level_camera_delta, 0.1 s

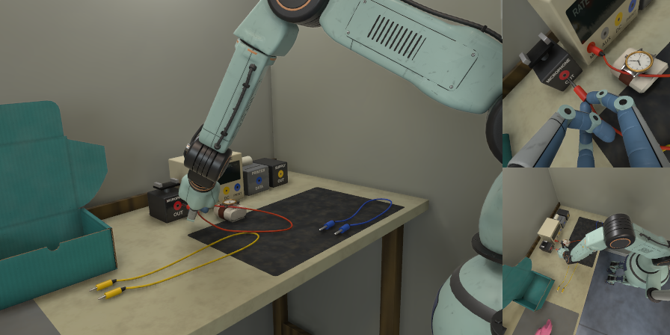R -156 337 964, -25 65 72, 69 64 -34, 16, tips 0 28 101, 9 4 144, -9 4 144. Base. Camera 391, -1 24 97, 100 5 0

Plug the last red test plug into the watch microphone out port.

R492502506501500501485i491499496m508499496 B500500500
